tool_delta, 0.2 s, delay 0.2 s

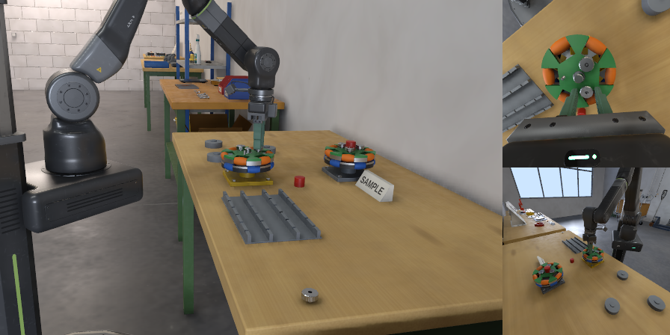R 31 283 1255, 0 100 0, 20 0 98, 31. Base. Camera 388, 1 27 96, 100 -3 0

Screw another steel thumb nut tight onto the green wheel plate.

R501501500500500500486 B500500500
